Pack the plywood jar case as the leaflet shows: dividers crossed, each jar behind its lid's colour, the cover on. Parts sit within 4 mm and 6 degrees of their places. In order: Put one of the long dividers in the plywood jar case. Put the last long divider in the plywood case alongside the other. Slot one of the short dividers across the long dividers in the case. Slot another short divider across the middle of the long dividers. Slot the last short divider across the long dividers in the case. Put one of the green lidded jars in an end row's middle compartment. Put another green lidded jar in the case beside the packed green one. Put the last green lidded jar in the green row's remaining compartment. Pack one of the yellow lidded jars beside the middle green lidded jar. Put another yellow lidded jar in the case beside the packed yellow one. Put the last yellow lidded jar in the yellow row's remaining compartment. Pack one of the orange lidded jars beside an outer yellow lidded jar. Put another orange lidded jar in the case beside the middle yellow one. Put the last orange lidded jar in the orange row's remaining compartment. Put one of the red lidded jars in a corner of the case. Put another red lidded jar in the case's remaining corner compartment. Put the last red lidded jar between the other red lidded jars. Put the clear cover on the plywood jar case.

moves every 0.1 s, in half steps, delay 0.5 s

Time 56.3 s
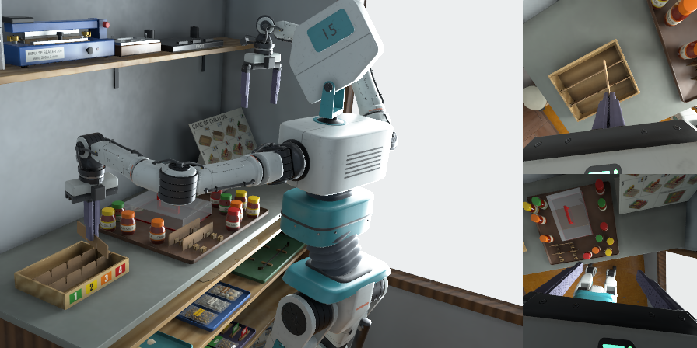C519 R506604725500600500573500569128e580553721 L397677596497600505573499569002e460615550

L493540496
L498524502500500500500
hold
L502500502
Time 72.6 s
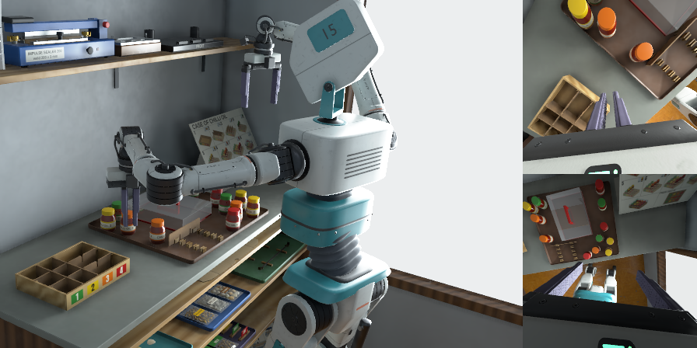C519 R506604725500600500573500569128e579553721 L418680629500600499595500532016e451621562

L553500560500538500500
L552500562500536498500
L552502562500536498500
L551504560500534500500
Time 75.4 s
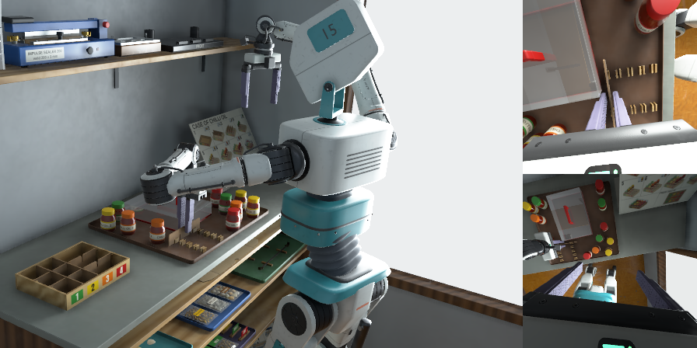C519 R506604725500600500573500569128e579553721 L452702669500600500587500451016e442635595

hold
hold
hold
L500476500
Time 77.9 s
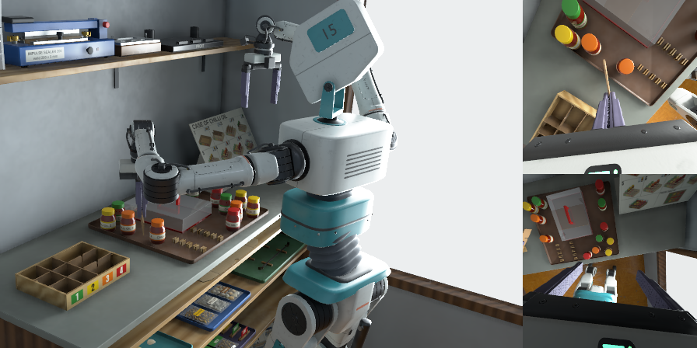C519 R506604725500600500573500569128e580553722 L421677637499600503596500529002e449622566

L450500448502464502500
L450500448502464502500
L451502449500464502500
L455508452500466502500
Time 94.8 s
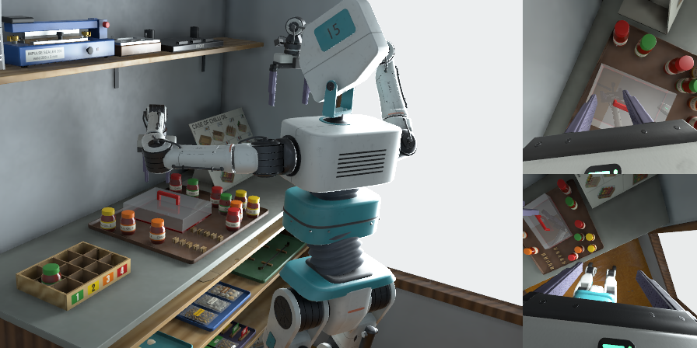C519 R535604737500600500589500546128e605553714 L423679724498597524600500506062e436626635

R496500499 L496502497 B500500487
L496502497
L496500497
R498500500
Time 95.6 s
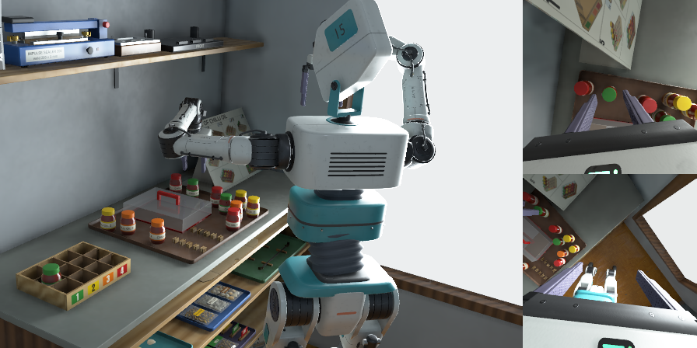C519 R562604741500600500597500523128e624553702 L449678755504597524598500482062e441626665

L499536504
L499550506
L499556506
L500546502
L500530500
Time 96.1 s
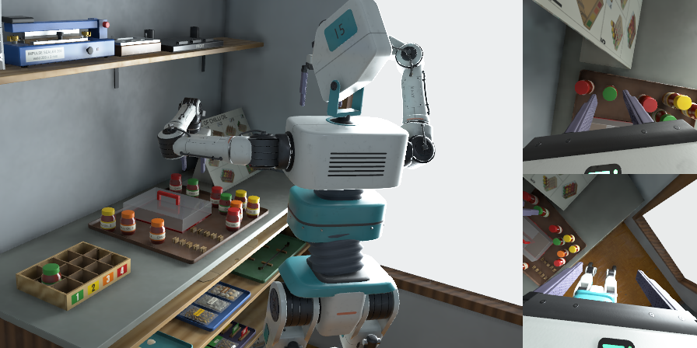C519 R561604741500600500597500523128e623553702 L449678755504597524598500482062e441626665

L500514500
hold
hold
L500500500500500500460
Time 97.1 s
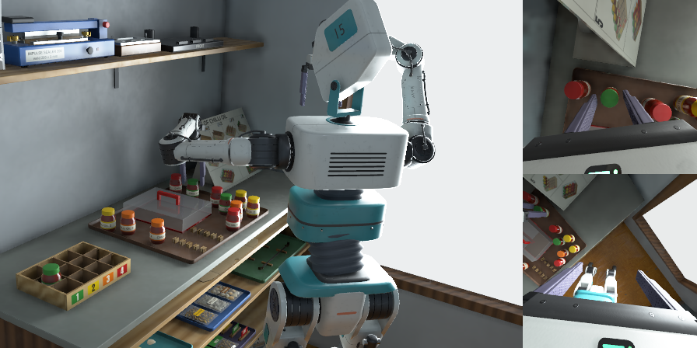C519 R561604741500600500597500523128e623553702 L449692756504597524598500482062e442631665

L500500500500500500490
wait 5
L500478500
L500452500
L500422500
L497406495500498500500
L487408475500492500500
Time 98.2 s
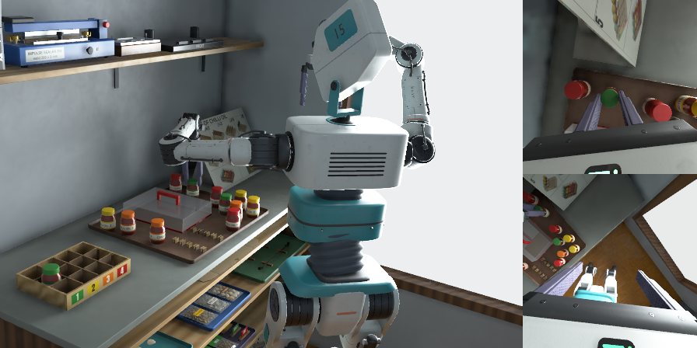C519 R561604741500600500597500523128e623553702 L449692756504597524598500482040e442631665

L475422452500484500500e478468461
L466452429500476500500e470478437
L457480411498472498500e468486418
L455496405498470498500
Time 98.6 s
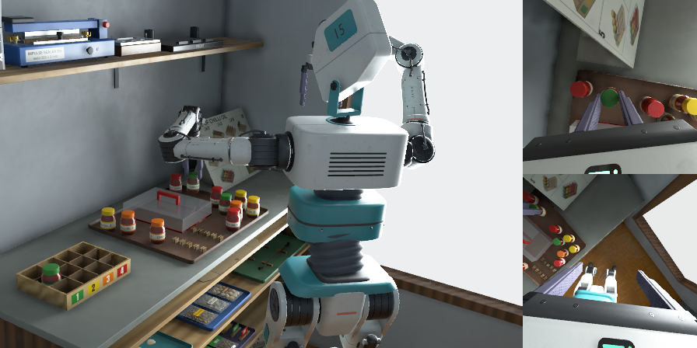C519 R561604741500600500597500523128e623553702 L449686756504597524598500482040e442628666

L453500404498468500500
L453500404498468500500
L453500404500468498500
L453502404500468500500
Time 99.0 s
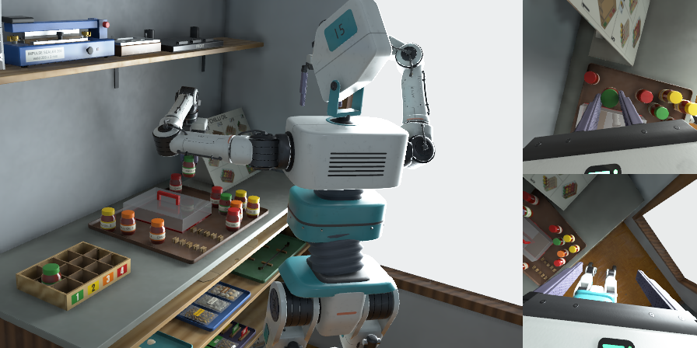C519 R561604741500600500597500523128e623553702 L444667746501597525600501493040e437622658

L453500404498468500500
L455498405498468500500
L455498405498468500500
L453500402500468500500
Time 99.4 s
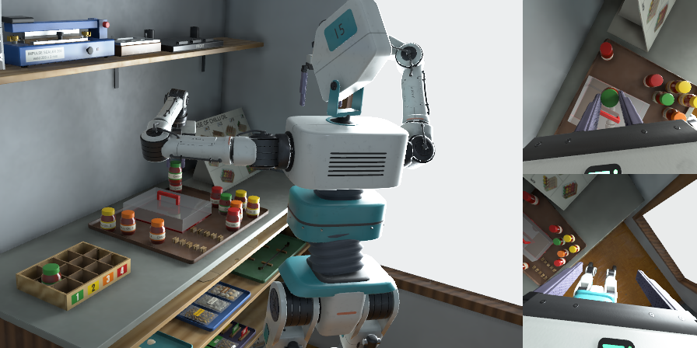C519 R561604741500600500597500523128e623553702 L435666728496597524599501514040e432620637

L453500402500468500500
L453500402498468500500e530486427
L453498404498468500500e532488433
L453498404500468500500e536484436
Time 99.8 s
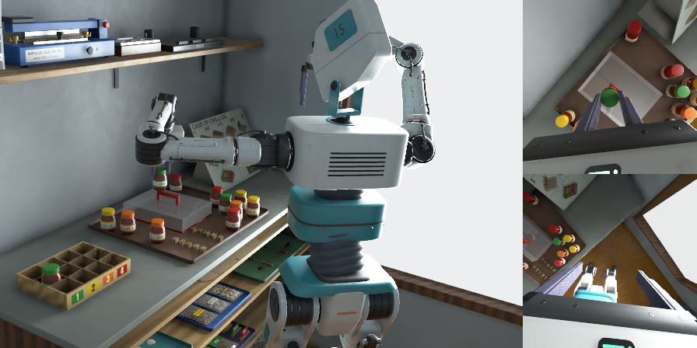C519 R561604741500600500597500523128e623553702 L423666704490597522591500541040e433615616

L455500403500468500500
L455500405500468500500
L453498404498468500500
L453498402498468500500
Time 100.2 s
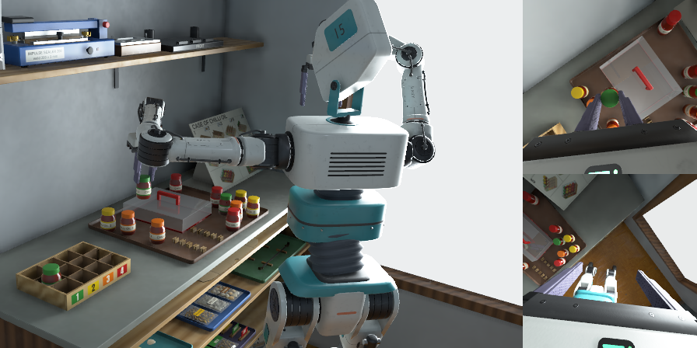C519 R561604741500600500597500523128e623553702 L414666686485597520581500559040e439610597

L455498403500468500500
L455500403500468502500e531498468
L455500403500468502500e529502471
L455498403498468500500
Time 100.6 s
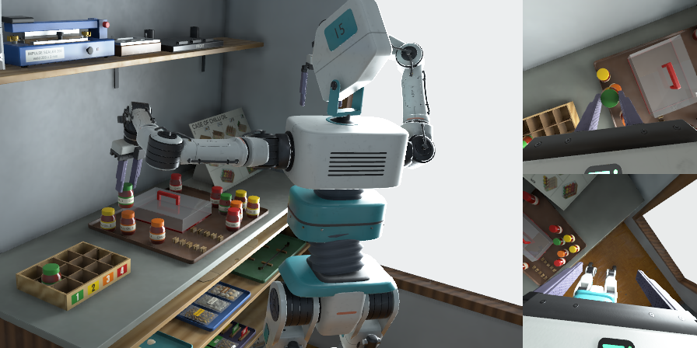C519 R561604741500600500597500523128e623553702 L403666662481597515561500579040e448607584

L455498403498468500500
L455500403498468500500
L455500403500468502500
L455498403500468502500
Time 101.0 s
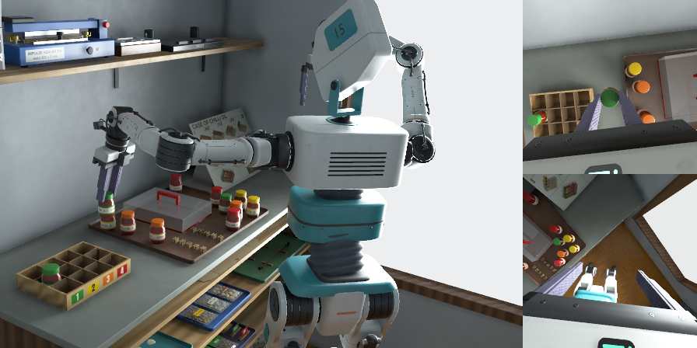C519 R561604741500600500597500523128e623553702 L393666641478597510541500591040e455605575

L455498403500468502500
L455498403498468500500
L455498403498468500500
L457500405498468502500
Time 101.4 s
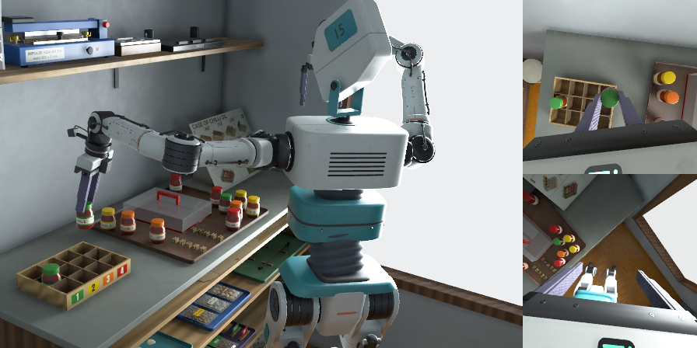C519 R561604741500600500597500523128e623553702 L383666619477597504517500599040e459604572

L459504414500472502500
L472516439500480502500
L485526466498488502500
L493518486
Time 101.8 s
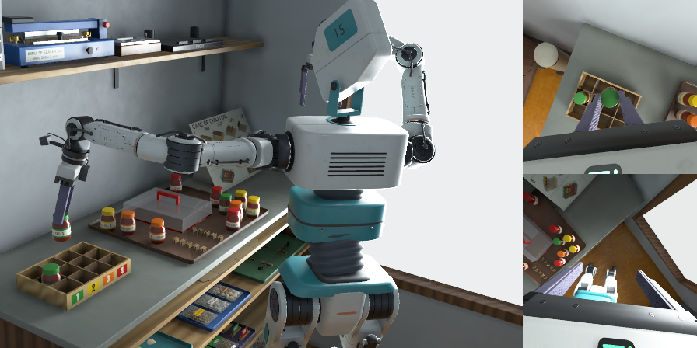C519 R561604741500600500597500523128e623553702 L374666600476597500496499600040e459604572

hold
hold
L498520508
L497542514
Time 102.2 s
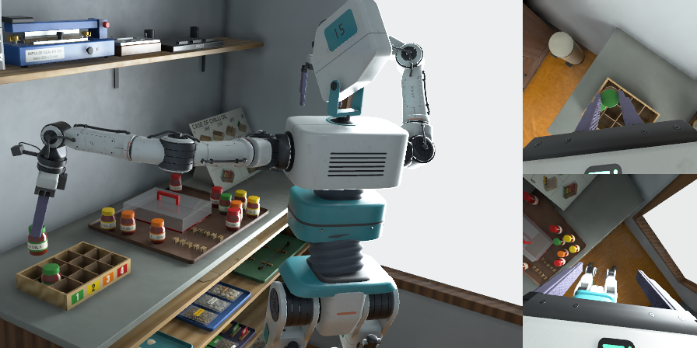C519 R561604741500600500597500523128e623553702 L365668580477597495473499596040e455606575

L497556514
L499560506
L500558500
L500554500
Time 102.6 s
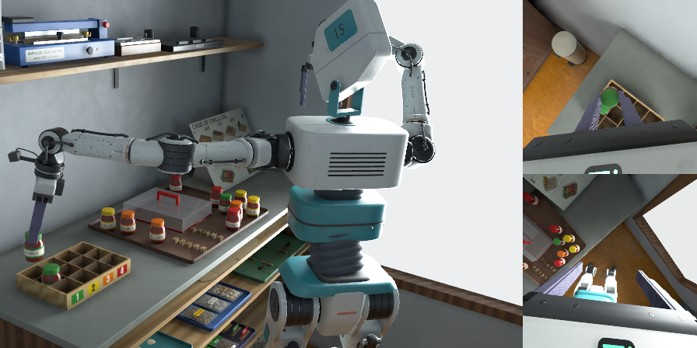C519 R561604741500600500597500523128e623553702 L364670578477597493471500596040e455606576

L500544500
L500530500
L502514500
L502504500
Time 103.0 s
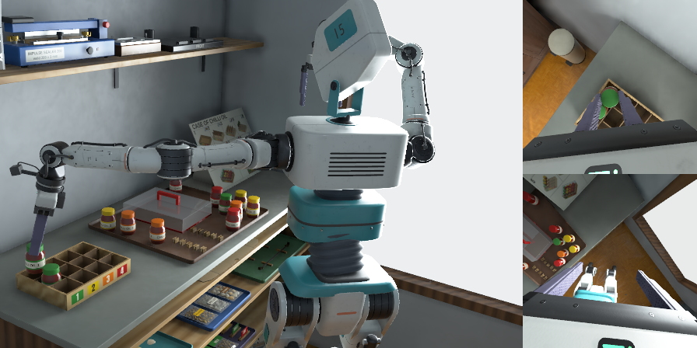C519 R561604741500600500597500523128e623553702 L364680580477597493471500596040e454611576

hold
hold
L502504500500500498522
hold
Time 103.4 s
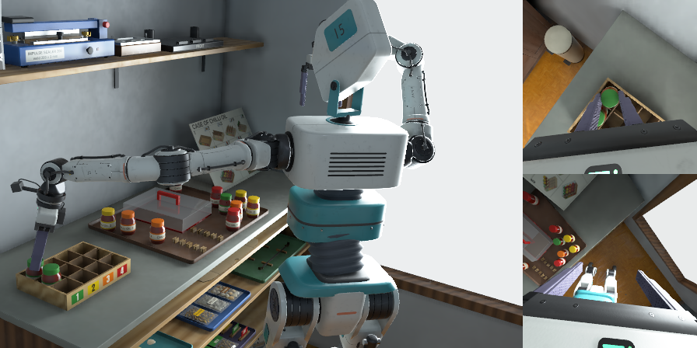C519 R561604741500600500597500523128e623553702 L363692580477597493471500596040e453615577

hold
hold
hold
L500500500
L500488500
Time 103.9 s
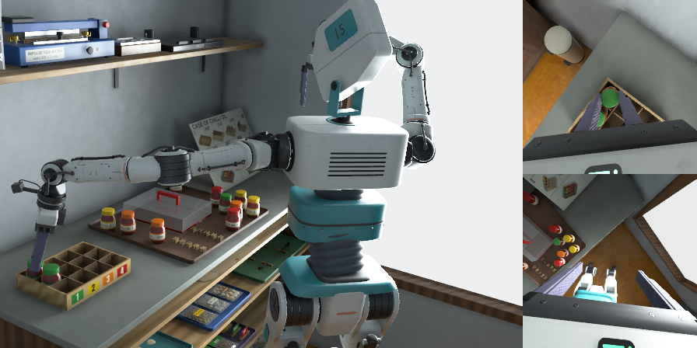C519 R562604741500600500597500523128e623553702 L363692580476597493471500596040e453615576

L500466500
L509446508
L521434525500502500500
L538444545500506498500
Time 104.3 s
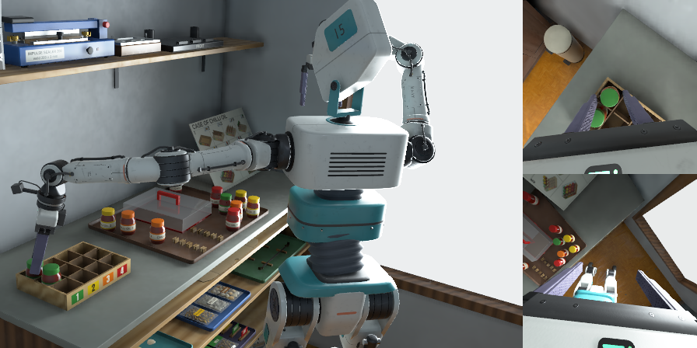C519 R561604741500600500597500523128e623553702 L364692580477597493471500596062e453615577

L553472566501506496500
L563494581501508496500
L568502584501508494500
L570502584503508495500e515494489
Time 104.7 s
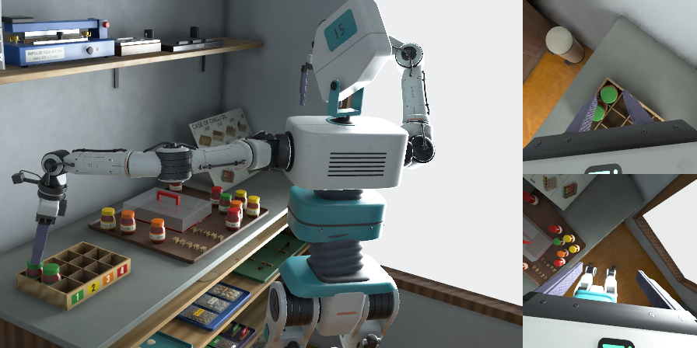C519 R561604741500600500597500523128e623553702 L365684581477597493471500596062e454612576

L570502584503508495500e510500492
L570502584503508495500
L568502586501508494500
L568502586501508494500
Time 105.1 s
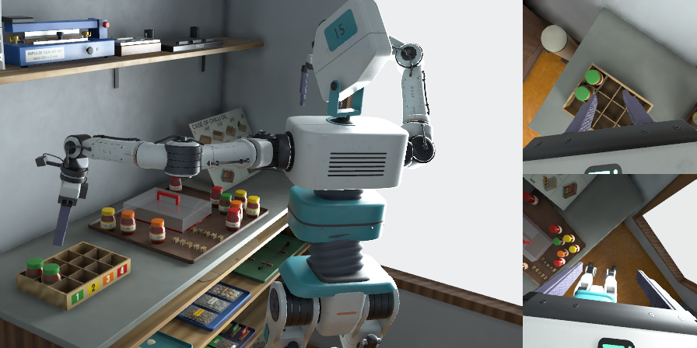C519 R561604741500600500597500523128e623553702 L377678596478597494476501597062e460606571

L570504586501508494500
L570502584501508494500
L570502584502508492500e475508519
L568500584503508495500e473512523
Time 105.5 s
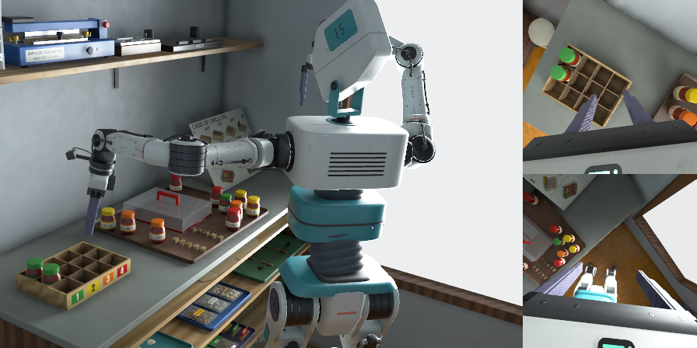C519 R561604741500600500597500523128e623553702 L392678614481598496482500598062e462605569

L568500584503508495500e467510532
L568500584501508494500
L568502584501508494500
L568502584501508494500
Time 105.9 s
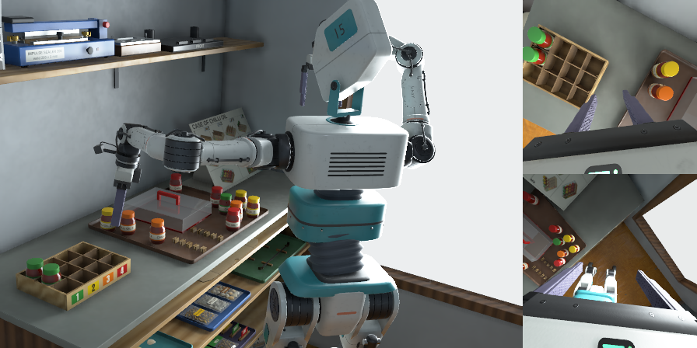C519 R561604741500600500597500523128e623553702 L407678633484599497488501599062e459603572

L568502584501510494500
L569500582501510496500
L569500582501508496500
L568500584499508494500
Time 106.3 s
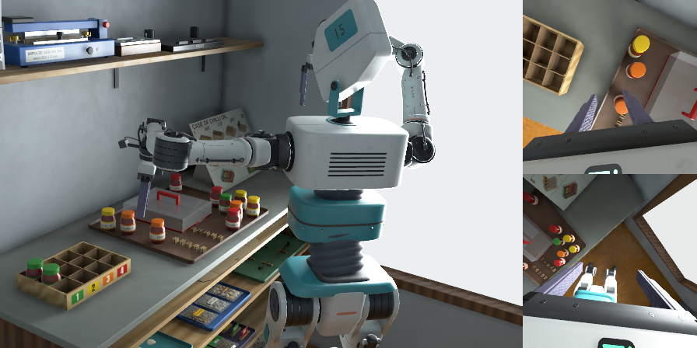C519 R561604741500600500597500523128e623553702 L422678651487599499494500600062e452605579

L568500584499508494500
L568502584501508496500
L567502581501508496500
L566500583501508496500
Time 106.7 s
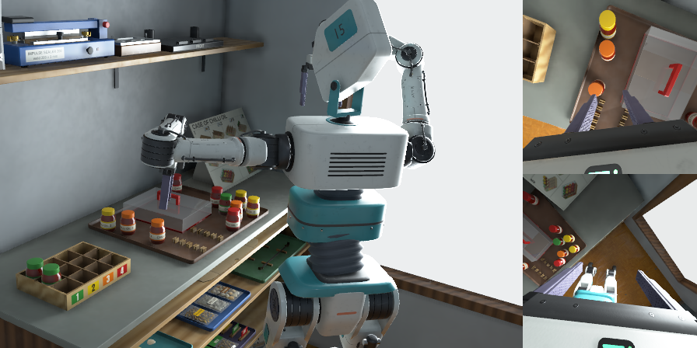C519 R561604741500600500597500523128e623553702 L435678667490599500500500600062e442608592

L568500584501508496500e495526609
L568500584501508494500e504518605
L569500582501508496500
L569500580501508496500
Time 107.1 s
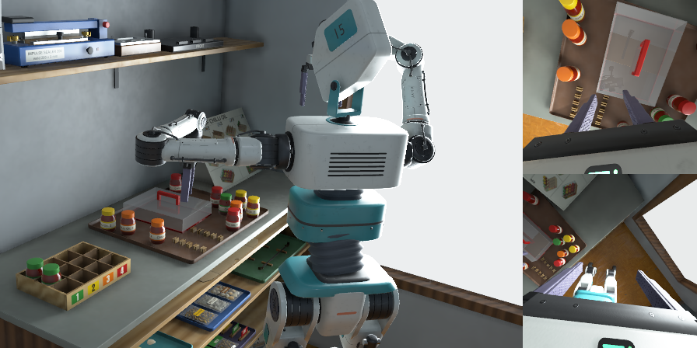C519 R561604741500600500597500523128e623553702 L452679688494600500506501600062e434615614

L565500579501508496500
L553508566501506496500
L536520544
L518522522502502498500
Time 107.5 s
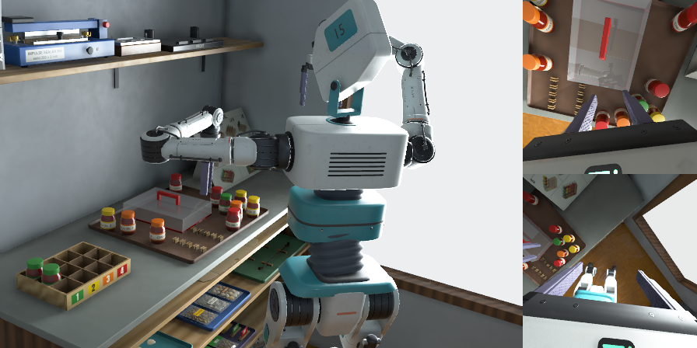C519 R561604741500600500597500523128e623553702 L467679706497600500512501599062e433621638

hold
L500502500
hold
hold
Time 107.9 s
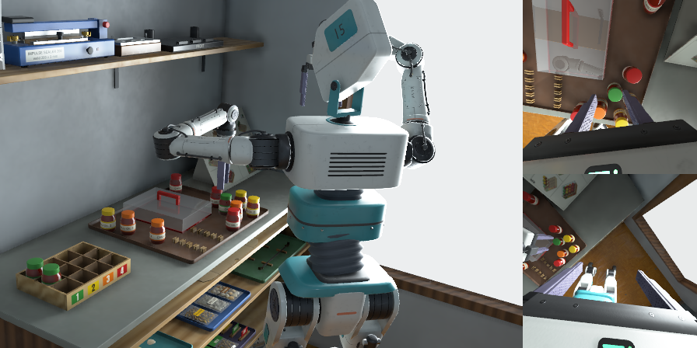C519 R561604741500600500597500523128e623553702 L480680721499600499517501599062e438625659

L504514499
L506528499
L506538499
L504540499
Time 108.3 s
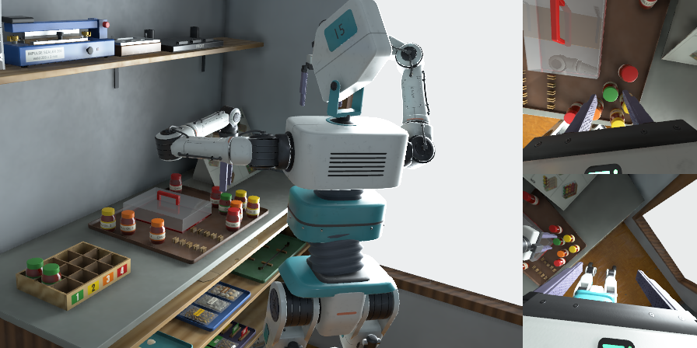C519 R561604741500600500597500523128e623553702 L481682723500600500518500598062e440626662

L502534498
L500522500
L500510500
hold
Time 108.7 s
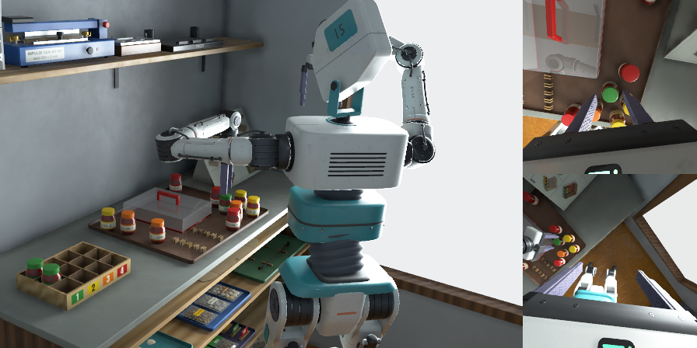C519 R561604741500600500597500523128e623553702 L482686723500600500518500598062e440628662

L500500500
L500500500500500500460
L500500500500500500460
L500500500500500500460
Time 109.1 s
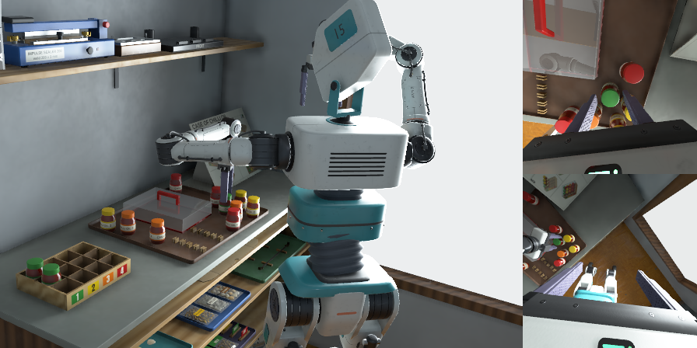C519 R561604741500600500597500523128e623553702 L482692723500600500518500598062e440630661

L500500500500500500460
L500500500500500500460
hold
hold
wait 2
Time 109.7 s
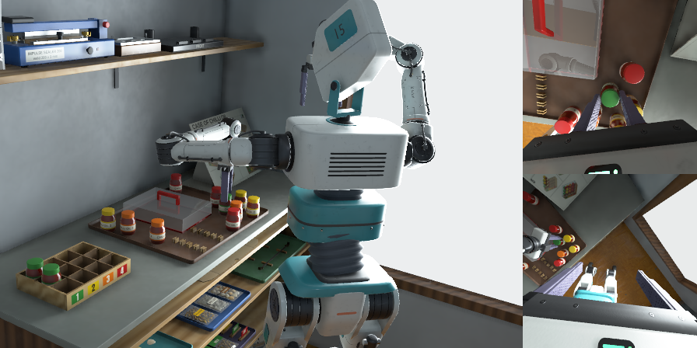C519 R561604741500600500597500523128e623553702 L482693723500600500518500598040e440630661

hold
L500478500
L500452500
L500424500e498466508
L497408495
L487408477500506500500
L473424453498510500500
L459454432498514500500
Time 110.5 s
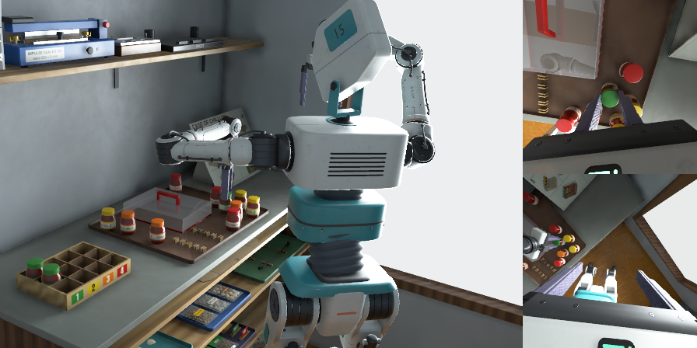C519 R561604741500600500597500523128e623553702 L482689723500600500518500598040e440630661

L450480416500516500500
L446496409500518500500
L446500409498518500500
L446500409498518500500
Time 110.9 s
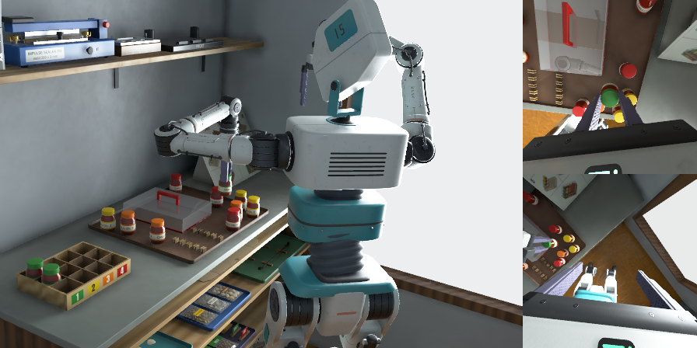C519 R562604741500600500597500523128e623553702 L480671719500600501520500598040e439623661

L448500409498518502500
L446500409498518502500
L445500411498518500500
L445498411498518500500
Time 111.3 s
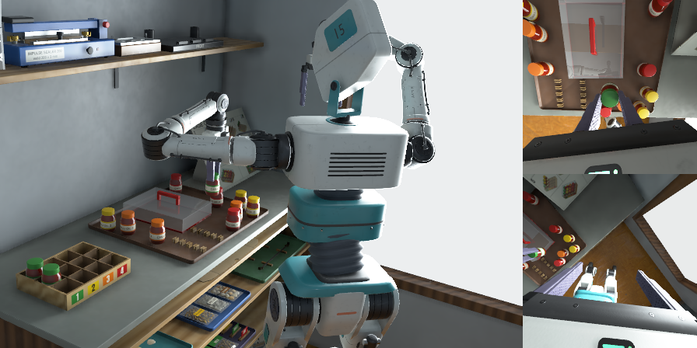C519 R561604741500600500597500523128e623553702 L469666701500600501532499595040e433619641

L446498409498518502500e543484391
L448500409500518500500e554488397
L447500411500518500500e559490404
L446498409498518502500e560492417
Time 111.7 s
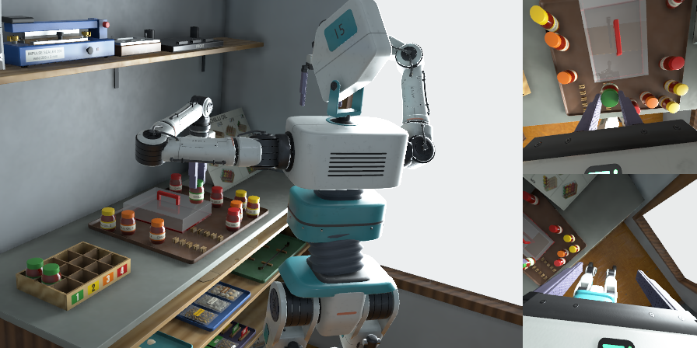C519 R561604741500600500597500523128e623553702 L458667681500600501545500589040e433615615

L445498411498520502500e558498430
L445500411498520502500e558504437
L445500411500518502500e559504445
L446498409498518502500e552504456
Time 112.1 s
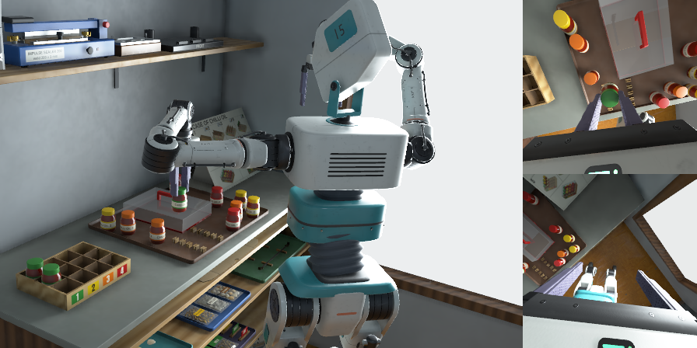C519 R561604741500600500597500523128e623553702 L446667662500600501557499582040e443610589

L446498409498518502500e543502468
L446500409498518500500e541506470
L447498411500518500500e533504478
L445498411500518502500e526502485
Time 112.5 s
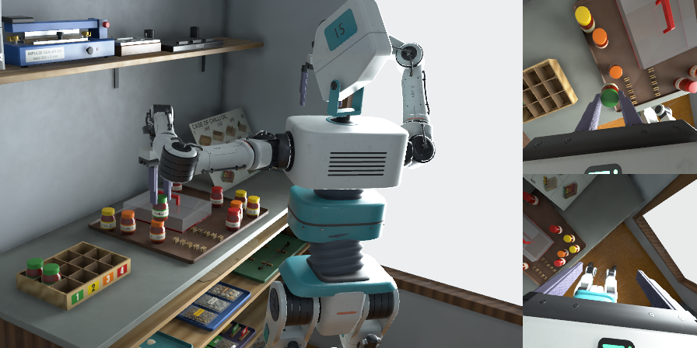C519 R561604741500600500597500523128e624553702 L434667642500600500568499573040e457610573

L445498411498518502500e519504488
L445498411498520502500
L445500411498520502500
L446500409498518502500
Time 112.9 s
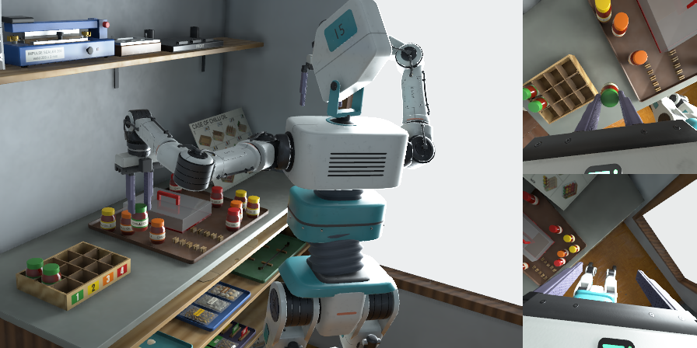C519 R561604741500600500597500523128e623553702 L424667624501600500576499565040e467611565

L445498411500518502500
L445498411500518502500
L445498411498518502500
L444500415497518504500
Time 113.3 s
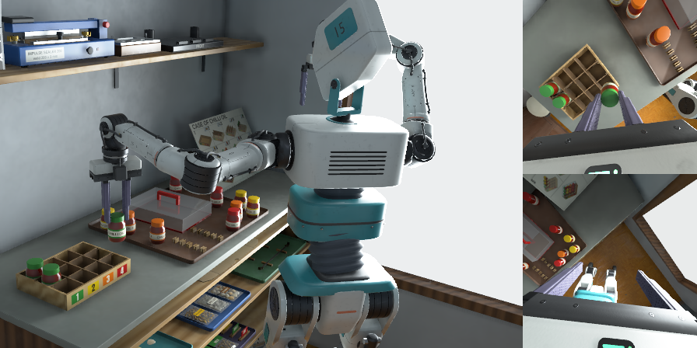C519 R561604741500600500597500523128e624552702 L410666602501600501586499552040e472612562

L449502422497518504500
L463514443498512502500
L478524469498506502500
L488518489498504502500
